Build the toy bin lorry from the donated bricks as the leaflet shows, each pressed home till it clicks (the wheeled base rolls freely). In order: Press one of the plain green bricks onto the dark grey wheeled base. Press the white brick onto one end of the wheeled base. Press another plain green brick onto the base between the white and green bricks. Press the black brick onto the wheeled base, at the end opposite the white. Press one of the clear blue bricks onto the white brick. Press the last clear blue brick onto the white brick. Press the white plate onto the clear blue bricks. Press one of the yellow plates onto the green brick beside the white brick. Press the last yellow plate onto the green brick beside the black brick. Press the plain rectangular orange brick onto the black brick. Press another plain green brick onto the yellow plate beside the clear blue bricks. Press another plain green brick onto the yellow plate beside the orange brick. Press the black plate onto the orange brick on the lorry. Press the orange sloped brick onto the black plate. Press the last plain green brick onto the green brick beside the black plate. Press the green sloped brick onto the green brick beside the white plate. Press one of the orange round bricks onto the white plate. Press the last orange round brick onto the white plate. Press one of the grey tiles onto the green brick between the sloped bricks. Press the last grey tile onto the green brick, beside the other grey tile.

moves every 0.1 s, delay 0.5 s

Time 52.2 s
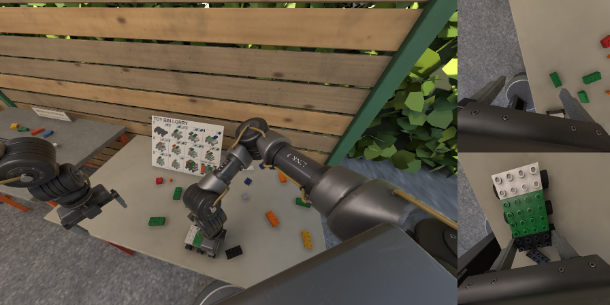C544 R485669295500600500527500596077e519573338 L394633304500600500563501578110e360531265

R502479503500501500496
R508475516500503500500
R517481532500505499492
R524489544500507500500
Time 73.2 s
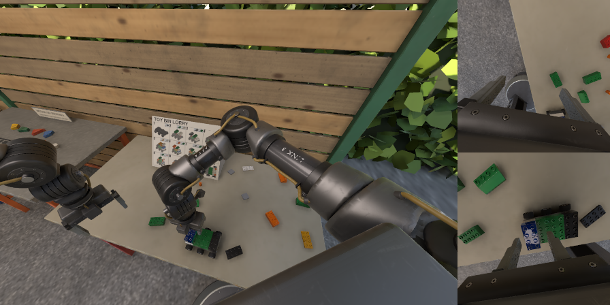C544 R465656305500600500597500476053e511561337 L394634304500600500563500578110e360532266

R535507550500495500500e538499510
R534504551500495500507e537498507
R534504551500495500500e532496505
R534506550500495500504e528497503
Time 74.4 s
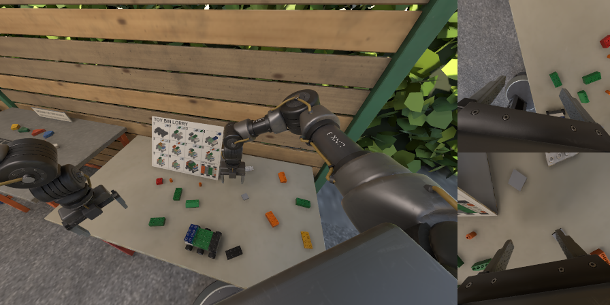C544 R505662364500600500600500496085e553557349 L394634304500600500563500578110e360532265

R521511530e490520498
R512512517501498500500
R505508507
hold
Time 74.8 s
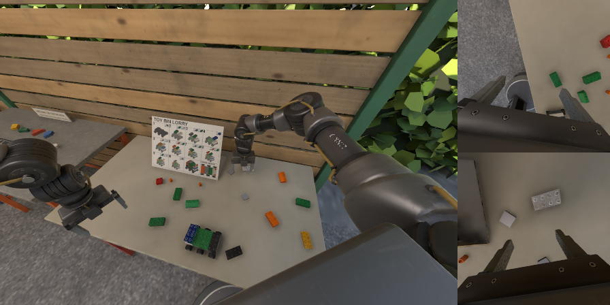C544 R520664386500600499600500505085e556561349 L394634304500600500563500578110e360531265

hold
hold
R500510501
R501520502500501500500
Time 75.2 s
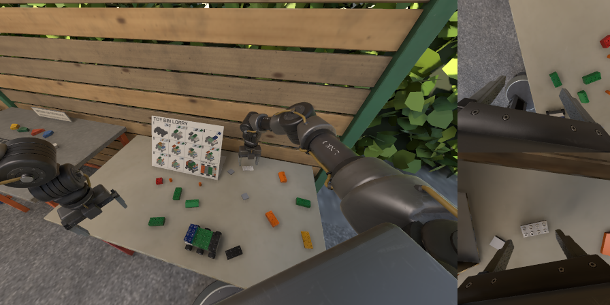C544 R528668396500600500600500508085e553567348 L393633304500600500563501578110e360531265

R501523501
R501517501e490520495
R500511500
R501507500
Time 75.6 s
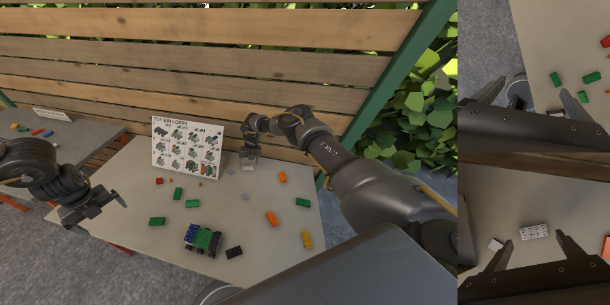C544 R528669397500600500600500508085e552569348 L393633304500600500563501578110e360531265

hold
hold
hold
R500500500500500500466
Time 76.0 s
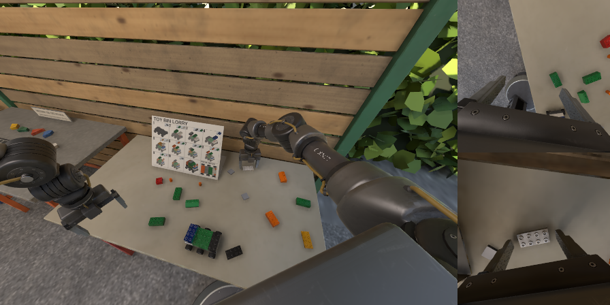C544 R528677397500600500600500507085e548576346 L394634304500600500563501578110e360531265

hold
hold
hold
hold
hold
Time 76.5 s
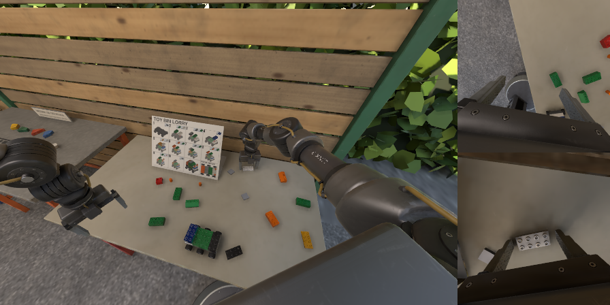C544 R528678397500600500600500507085e548577346 L394634304500600500563501578110e360531265

hold
hold
R500488500
R498476497500499500500
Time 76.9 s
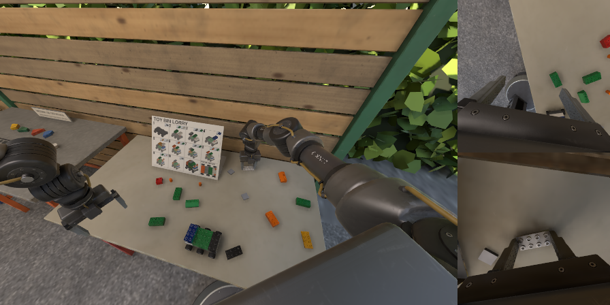C544 R528678397500600500600500507062e547577346 L394634304500600500563501578110e360531265

R491468487500494500500
R482470472499489500500
R474477461499485500500
R469486455500483500500
R467492452500482500500
R466494451499482500500
